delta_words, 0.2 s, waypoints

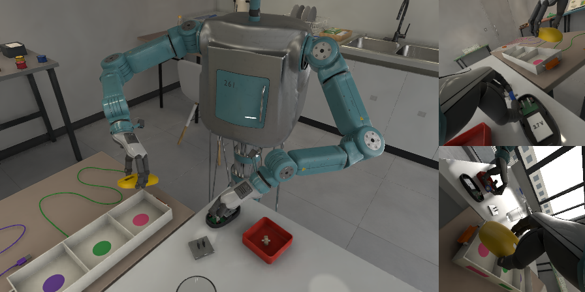R -237 555 643, -9 93 -37, 67 -22 -71, 59, tips 14 10 124, 21 84 125, 4 84 125. L 12 628 588, -35 92 19, 74 15 65, 11, tips 18 -28 106, 18 -64 108, 7 -44 66. Base. Camera 682, 1 56 83, 100 -1 0

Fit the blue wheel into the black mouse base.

R right 0 close 15t504532494i499479497m500488498 L left 3 down 4 away 4 tipnear 1 close 3t500498499i500505499m500500500 B500500500
